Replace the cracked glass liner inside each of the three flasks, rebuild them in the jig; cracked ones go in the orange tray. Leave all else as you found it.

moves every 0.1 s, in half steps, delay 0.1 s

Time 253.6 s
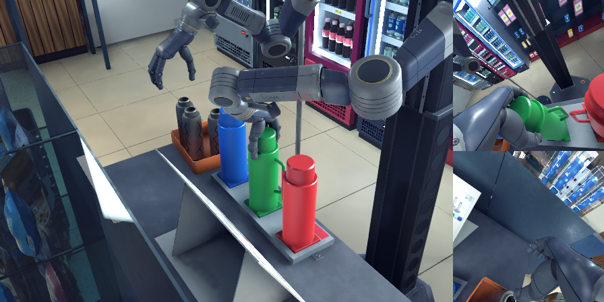C534 R458638543500600500410500457078t515500624i521593625m504593625r488594621l473592608e531631595 L514662492500600500439500421068t515493625i522410625m503410625r488415622l472414609e564600443

L504500501500508500500t504448484i499534495m501520497
L504500501500512500500
L503500500500516500500
L504500498500514500500
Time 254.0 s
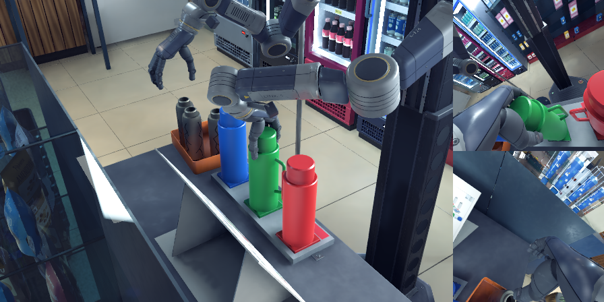C534 R458638543500600500410500457078t515500624i521593625m504593625r488594621l473592608e531631595 L514662492500600500435500424067t518492625i521410625m503410625r488417622l472416609e562600445

L506500499t499449484
L506500499500504500500
Lt496448484m503519497
hold
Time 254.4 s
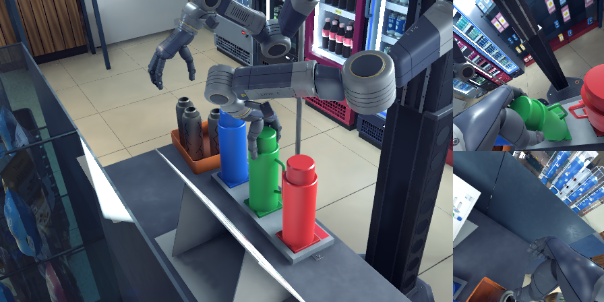C534 R458638544500600500410500457078t515500624i521593625m504593625r488594621l473592608e531631595 L514662492500600500431500428067t521492625i521410625m502411625r488417622l472416609e561599446

hold
L506500499500506500500t495448484
L506500499500514500500
L506500499502526501500
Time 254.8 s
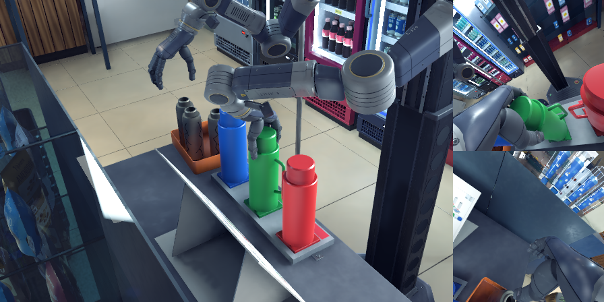C534 R458638543500600500410500457078t515500624i521593625m504593625r488594621l473592608e531631595 L514662492501600500430500429067t520492625i520410625m502410625r488417622l472416609e561599446

L506500499502536501500t493448484m503520497
L504500501500530500500
L506500499500518500500t487449484
hold
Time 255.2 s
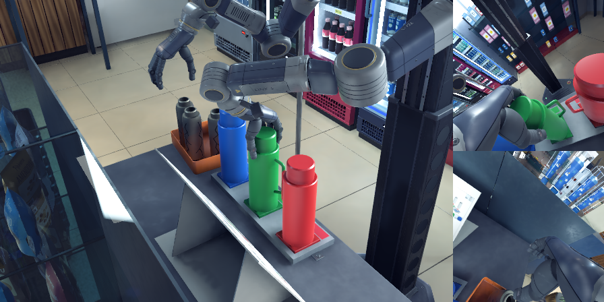C534 R458638544500600500410500457078t515500624i521593625m504593625r488594621l473592608e531631595 L514662492500600500419500441065t527492625i517411625m503412626r488417622l472416609e559598451

Lt482449483
hold
hold
Lt489457490i502527498m502514498
Lt494486499i502509500m502505499
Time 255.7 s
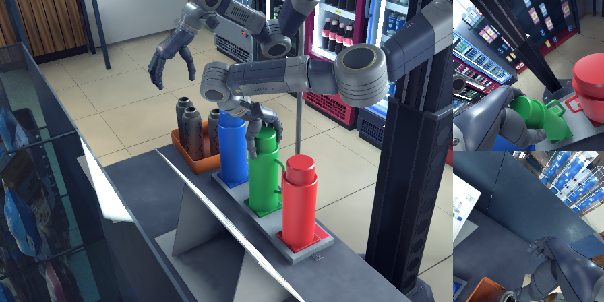C534 R458638543500600500410500457078t515500624i521593625m504593625r488594621l473592608e531631595 L514662492500600500419500441065t525491625i517410625m502412626r488417622l472416609e559598451

Lt500501500i500499500m500499500r500499500l500499500
L506498499500506500500t500502500i501498500m500498500r500497500l500497500
L506486499499500502500t499503499i500497500m500496500r500496500l501499500e495490496
L504472501499492502500t499503499i500496500m500496500r500495500l500496500e498484486
